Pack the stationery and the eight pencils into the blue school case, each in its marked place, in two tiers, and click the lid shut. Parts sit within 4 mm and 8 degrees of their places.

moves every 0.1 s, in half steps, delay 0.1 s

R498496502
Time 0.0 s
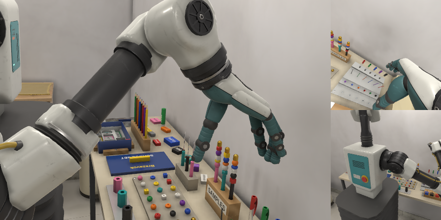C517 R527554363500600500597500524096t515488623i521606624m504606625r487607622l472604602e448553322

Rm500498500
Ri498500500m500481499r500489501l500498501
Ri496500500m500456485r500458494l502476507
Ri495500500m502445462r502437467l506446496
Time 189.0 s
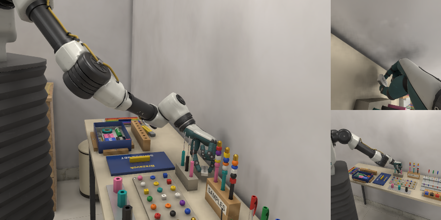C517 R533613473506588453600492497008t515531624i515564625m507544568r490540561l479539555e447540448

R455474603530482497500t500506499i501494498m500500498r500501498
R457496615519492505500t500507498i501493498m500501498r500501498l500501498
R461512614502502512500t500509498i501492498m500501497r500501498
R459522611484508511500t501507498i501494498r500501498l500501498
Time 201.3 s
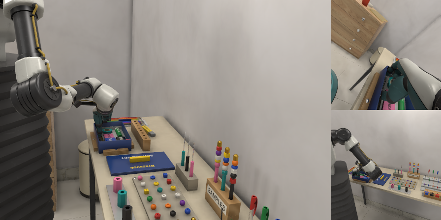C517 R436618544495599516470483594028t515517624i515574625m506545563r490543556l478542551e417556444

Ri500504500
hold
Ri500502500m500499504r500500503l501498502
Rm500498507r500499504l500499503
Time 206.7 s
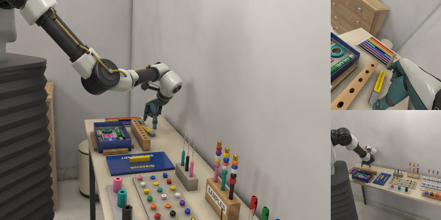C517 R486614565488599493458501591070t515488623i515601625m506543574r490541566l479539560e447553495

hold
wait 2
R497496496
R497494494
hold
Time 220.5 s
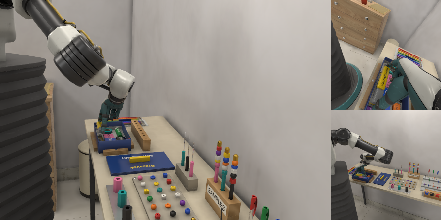C517 R442608529477597488475506597077t515483621i521607623m506543574r490541566l479539560e446532439

hold
R496516503500498500500
R496532501
R494540499
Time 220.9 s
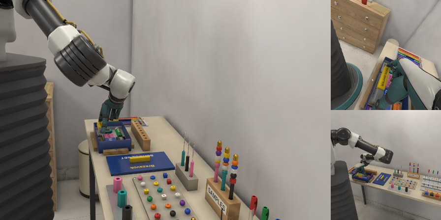C517 R442610529477596488475506597077t515483621i521607623m506543574r490541566l479539560e442537440

R496538501498498500500
R496530503
R499518506
hold
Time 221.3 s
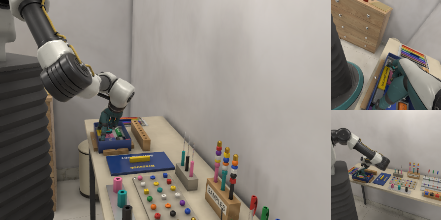C517 R442617529476596487474506596077t515483621i521607623m506543574r490541566l479539560e436545442

hold
hold
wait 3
R501498504
hold
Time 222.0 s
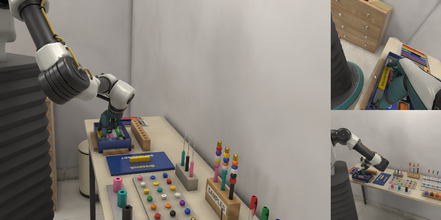C517 R442618529476596487474506596077t515483621i521607623m506543574r490541566l479539560e435545442

hold
hold
Rt500501500i501502499
hold
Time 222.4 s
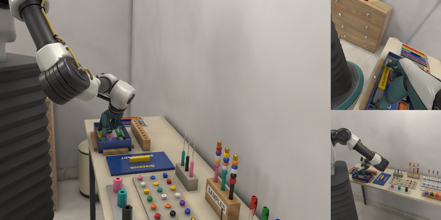C517 R442618530476596487474506596078t515483621i521608623m506543574r490541566l479539560e435545442

Rt499501500
Ri501504498
Rt499499500i500504498
Rt500499500i500501500
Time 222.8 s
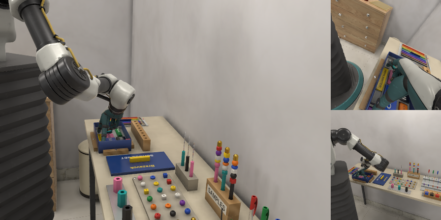C517 R442618530476596487474506596079t515484621i522612621m506543574r490541566l479539560e435545442

Rt501500500i500498501
Ri500498501
Ri500501500
Ri499500500
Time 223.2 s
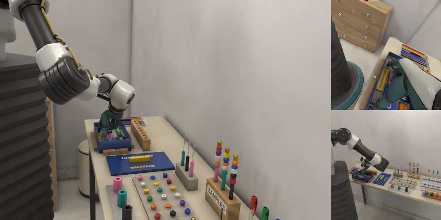C517 R442618529476596487474506596079t515484621i522611622m506543574r490541566l479539560e435545442

Ri500501500
Ri500503499
Ri501502499
R498492502i500502499
R500480502
R500464502i500502499
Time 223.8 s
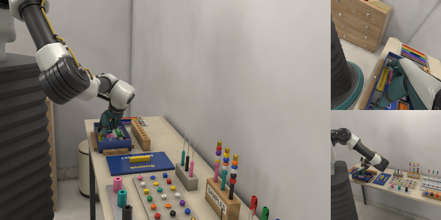C517 R442617530476596487474506596079t515484621i522612622m506543574r490541566l479539560e437544442

R501448504i500502499
R501446504i500502499
R501454504
R498470502
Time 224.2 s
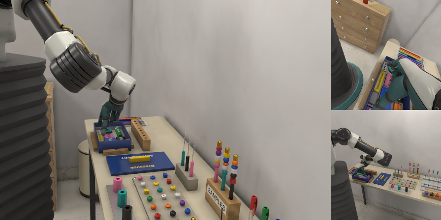C517 R443609530477596487474507596079t515484621i522613621m506543574r490541566l479539560e445535440

R498484502
hold
hold
hold
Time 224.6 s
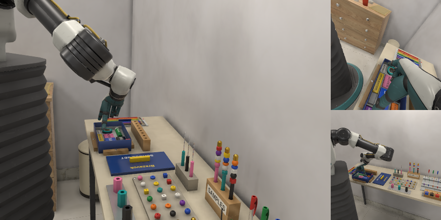C517 R443605530476596487474506596080t515484621i522613621m506543574r490541566l479539560e450528440

R515496514502508498500t499517503i493481504
R535492528501518496500
R561486546503530493500t500517502
R580482559503538491500i499492501
R595478568504546489500t500500502i500491501r500500499
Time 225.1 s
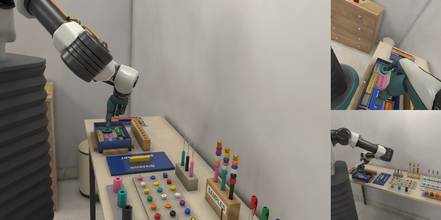C517 R449604534478597491485506599055t515500624i515595625m506543574r490541566l479539560e450530442

R600478572504550489500t500510499i500487500
R598478570502548489500t500498498i500499500
R589480566500544490500t500499498
R566484551500534490500i500506500
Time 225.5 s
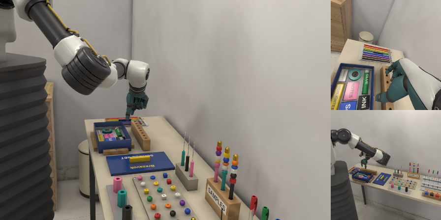C517 R470600549482598500518503598041t515508626i515584626m506543574r490541566l479539560e447542450

R545490535499524492500
R522494519499512496500
hold
hold
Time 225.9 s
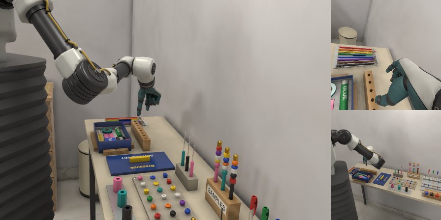C517 R480598557487599502536503593049t515503625i515590626m506543574r490541566l479539560e444550460

hold
hold
hold
B500505498
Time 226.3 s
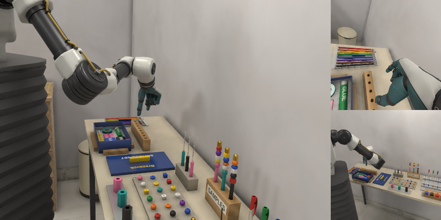C517 R480598557487599503536502593049t515503625i515590626m506543574r490541566l479539560e443550460

B500514494
B501525490
B501536486
B502545483
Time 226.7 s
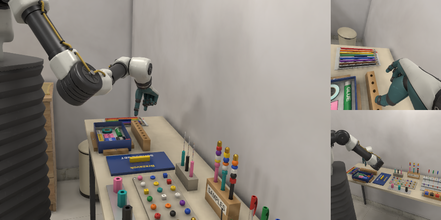C517 R476598557487599503538502593049t515503625i515590626m506543574r490541566l479539560e438551461

R496496503 B502554479
B503559476
B503565474
B504569473
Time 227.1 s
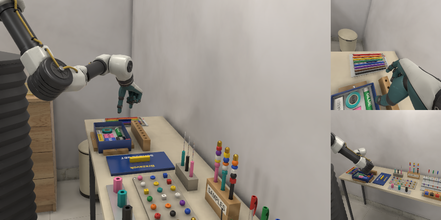C517 R456598561487599504544502590049t515503625i515590626m506543574r490541566l479539560e411550468

B504571472
B504570472
B503568473
B503566474
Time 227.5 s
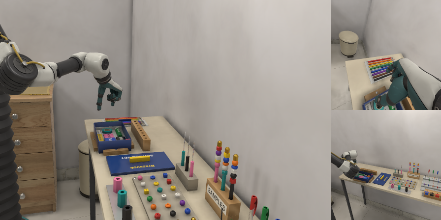C517 R435598567488599505551502586049t515503625i515590626m506543574r490541566l479539560e383550478

B503561475
B502554478
B502547481
B501538485
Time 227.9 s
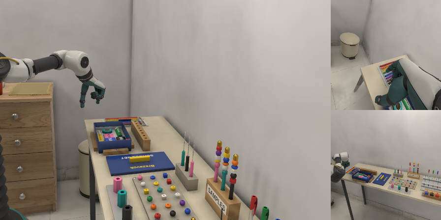C517 R420598572488599505556502583049t515503625i515590626m506543574r490541566l479539560e365550485

B501529488
B500518493
hold
hold
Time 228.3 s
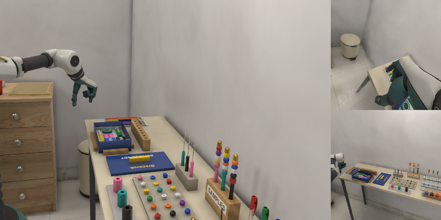C517 R412598575488599506558502581049t515503625i515590626m506543574r490541566l479539560e353550491

hold
hold
hold
hold
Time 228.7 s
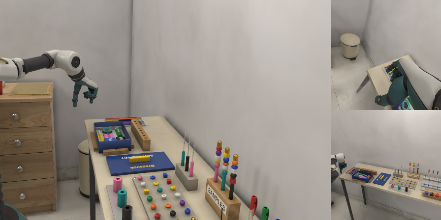C517 R413598574488599506558502581049t515503625i515590626m506543574r490541566l479539560e353550491

R516502509500508498500
R541512515499518496500
R572522526497530494500
R592528537495540493500
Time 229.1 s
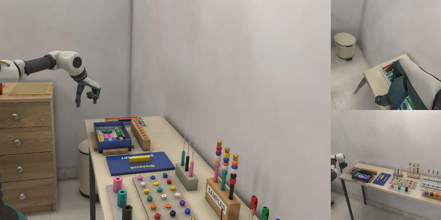C517 R418600577490599506565502576049t515503625i515590626m506543574r490541566l479539560e352553496

R607532544494548491500
R614534547492550489500
R605530544492546489500
R594526540492542491500
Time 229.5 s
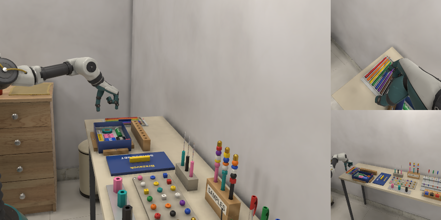C517 R443608586498600504588500548049t515503625i515590626m506543574r490541566l479539560e355560529

R575520531493534493500
R557514522495526493500
R530506511497516494500
R511500504
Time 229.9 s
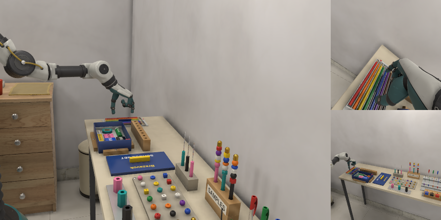C517 R455611591501600501595499532049t515503625i515590626m506543574r490541566l479539560e360555544

hold
hold
hold
hold
R498496498
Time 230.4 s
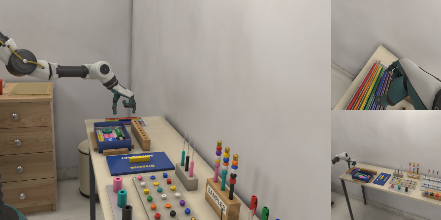C517 R456612592502600500595498530049t515503625i515590626m506543574r490541566l479539560e361554547

R497494496
hold
R496496499
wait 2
R500514498
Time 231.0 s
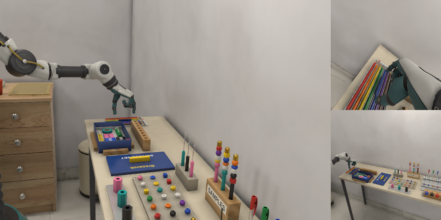C517 R456612591502600500595498530049t515503625i515590626m506543574r490541566l479539560e361554546

R501532496
R501542496
R500536498
R498520498
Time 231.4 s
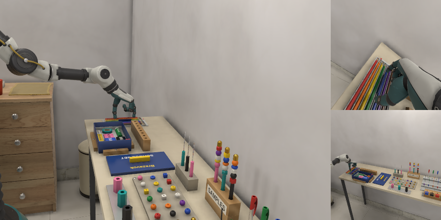C517 R457618591502600500595498530049t515503625i515590626m506543574r490541566l479539560e362553548

hold
Rt500501500
hold
hold
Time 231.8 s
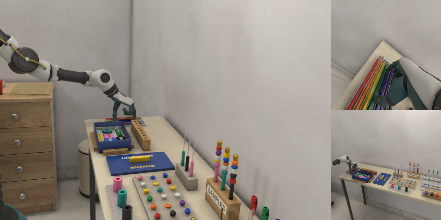C517 R457620590502600500595498530049t515503624i515590626m506543574r490541566l479539560e362552550

Rt500511500i500489500
Rt500512500
Ri500490500
Rt500501500i500499500
Rt501506500i501493500m500500498r500500498l500501498
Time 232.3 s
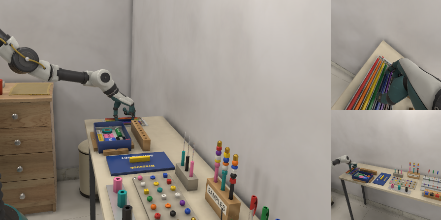C517 R457620591501600500595498530038t515510625i515582626m506543574r490541565l479539559e362552550

Rt501513499i501486498m500500497r500500497l501500497
R496488499t501515499i501485498m500500497l501500497
R496468501t501518498i502482497m500500497r500500497l501500497
R499444494500506498500t501519498i502482498m500500497r500500497
R497430480500518498500m500500497l500500498
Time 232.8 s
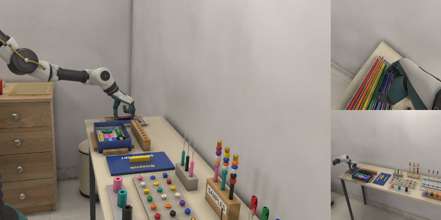C517 R457615590502600500596498529036t515511625i516580625m506544570r490540561l479539555e361554547

R494432456501536496500m500500497r500500497l500500498
R494446432501558494500
R493460412499574492500i501482497m500500497r500501497l500501498
R491468406499582492500
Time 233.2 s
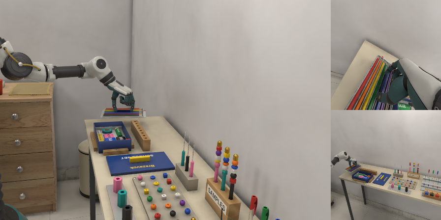C517 R456605578505600499600495493036t515511625i516580626m506544566r491541559l479539553e358557539

R489472402501584494500m500500497
R487478405504582497500m500501498r499501498l500501499
R487486401506580499500
R484492397506582499500
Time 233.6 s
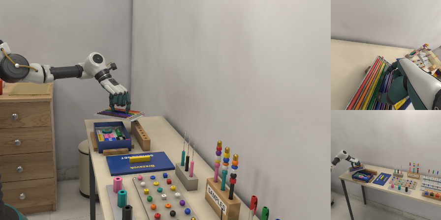C517 R455601561508600498584493446037t515511625i515580625m506544564r490542557l479541552e359558536

R482502398506578497500m500501499r500501499l500501499
R481510404503572495500
R481514418501560496500
R485512440499546496500
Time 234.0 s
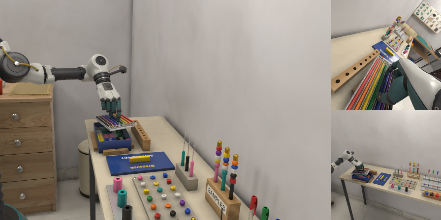C517 R451603539510599497541494409037t515511625i515580625m506545563r490543556l478542551e362555529

R492508465497528496500
R496502487
hold
hold
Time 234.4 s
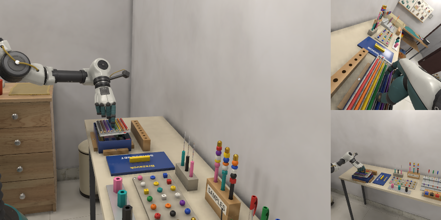C517 R451605534511599495529492405037t515511625i515580625m506545562r490543556l478542551e363555529

hold
hold
R496498499
R496502499502500500500
R494506499504500497500
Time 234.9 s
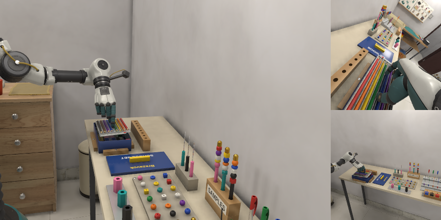C517 R450605534511599495529492405037t515511625i515580625m506545562r490543556l478542551e363555529

R494506501
R492504503500500500500
R495504505501500504500
R496504503501500508500
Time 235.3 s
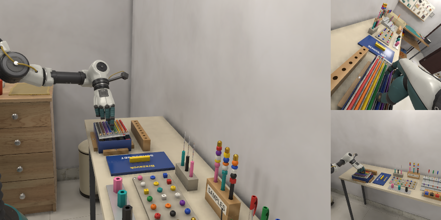C517 R450607534511599496529493405037t515511625i515580625m506545562r490543556l478542551e362555528

R498506500504500511500
R500506500504500513500
R502508500502500514500
R500506500502500510500
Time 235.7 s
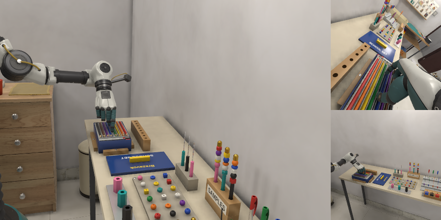C517 R450609534503600499529498404037t515511625i515581625m506545562r490543556l478542551e364554530

R498500500501500506500
hold
hold
hold
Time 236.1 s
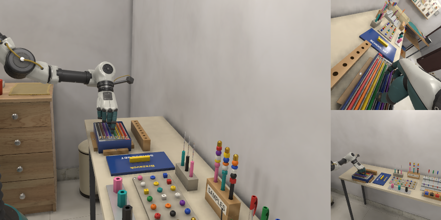C517 R450610534499600499529499404037t515511625i515581625m506545562r490543556l478542551e366552533

R496498501500500498500
R496502499501498496500
R496506499501498494500
R496508499
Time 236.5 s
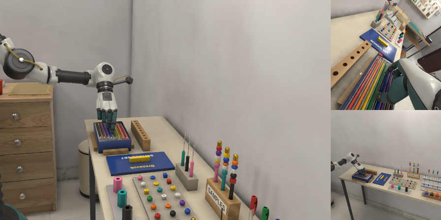C517 R450611534501600500530499405037t515511625i515581625m506545562r490543556l478542551e365553531

R496508499
R498506498
R498502500
hold
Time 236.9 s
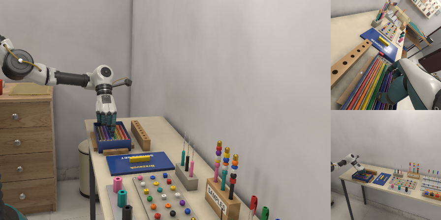C517 R450613534502600499530499405037t515511625i515581625m506545562r490543556l478542551e365553532

hold
Rt501518498i501483498
Rt500508499i500492499
Rt500499500i500501500
Rt500498500i500502500
Rt500496500i500504500
Rt500494500i500506500m500499503r500499502l500499502
Rt500495500m500498507r500499503l500499503
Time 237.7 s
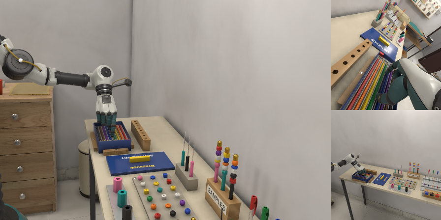C517 R450613534502600499530499405043t515507625i515586625m506545563r490542556l478542551e365553532

Rt500498500m500498507r500498507l501497504
Rm500499507r500499506l501498505
R498488500m500500505l500500503
R498476500r500500502l500500503
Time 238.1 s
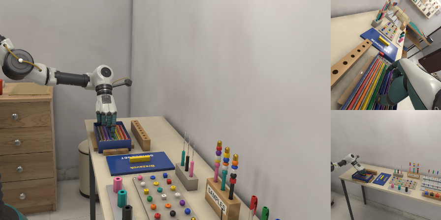C517 R450613534502600499530499405046t515505625i515588625m506543571r490540563l479539556e365553532

R498458498m500501502r500500502
R496448499r500500502
R496446501m500500501r500500502l501500502
R498456500
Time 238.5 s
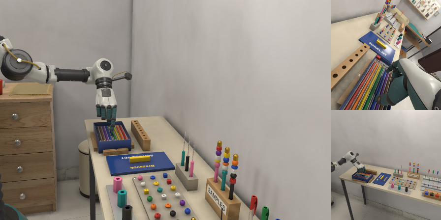C517 R450604534502600500530499405046t515505625i515589625m506544574r490540565l479539558e365553528

R498472500
R498486500
hold
hold
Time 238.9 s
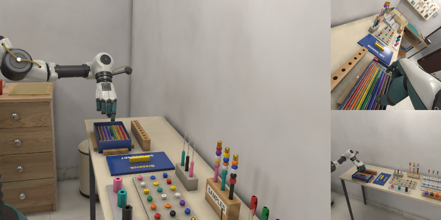C517 R450601534502600499530499405046t515505625i515589625m506543574r490540566l479539560e366553527

hold
Rt500498500i501503500m500500505
Rt500493500i504509501m499504523
Rt500487500i506514500m499528544
Rt500485499i506513499m500551544
Ri505508498m501557526
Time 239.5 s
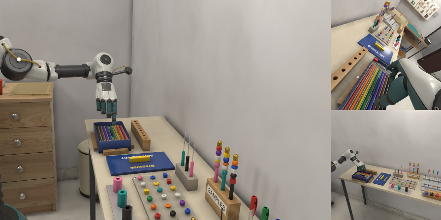C517 R450601534502600499530499405069t515495625i519601626m505557610r490540566l479539560e366552527

Rm501532507
Rm501517499
hold
hold
